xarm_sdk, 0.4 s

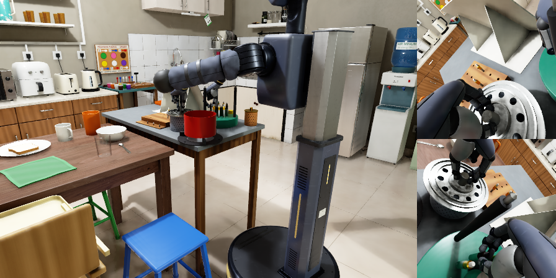R 597 -5 920, -11 -8 -99, 81 57 -14, 4, tips 15 39 122, 23 59 124, 5 56 123, -10 41 60, -21 40 54. L 629 178 920, 2 2 -100, -98 17 -1, 14, tips 15 -32 125, 24 -62 125, 6 -60 125, -10 -43 56, -22 -42 51. Base. Camera -681 945 1248, 77 -56 -32, -59 -81 0
right.set_servo_cartesian([597.4, -5.1, 919.6, -172.1, 0.0, 125.5])
right.set_gripper_position(36)
right.move_thumb(15.1, 38.6, 122.3)
right.move_index(22.8, 59.2, 123.6)
right.move_middle(5.5, 56.1, 122.7)
right.move_ring(-9.7, 40.6, 60.1)
right.move_little(-21.1, 40.3, 54.2)
left.set_servo_cartesian([628.6, 177.9, 919.9, -179.3, 1.4, -100.0])
left.set_gripper_position(126)
left.move_thumb(14.8, -32.0, 124.6)
left.move_index(23.7, -62.4, 125.5)
left.move_middle(5.7, -60.1, 125.3)
left.move_ring(-10.2, -43.1, 55.9)
left.move_little(-22.0, -41.7, 50.5)
base.move(0.0, 0.0, 0.0)

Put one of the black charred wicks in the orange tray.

right.set_servo_cartesian([598.9, -4.5, 920.0, -172.2, 0.0, 125.5])
right.set_gripper_position(0)
right.move_thumb(16.2, 49.7, 118.3)
right.move_index(22.2, 55.4, 122.3)
right.move_middle(5.8, 54.7, 122.1)
right.move_ring(-9.7, 41.9, 56.4)
right.move_little(-21.2, 40.9, 51.3)
left.set_servo_cartesian([629.5, 178.4, 924.9, -179.4, 1.4, -100.0])
left.set_gripper_position(215)
left.move_thumb(14.6, -24.9, 124.8)
left.move_index(23.7, -69.5, 125.5)
left.move_middle(5.7, -67.6, 125.4)
left.move_ring(-10.2, -41.6, 56.9)
left.move_little(-21.3, -40.9, 50.9)
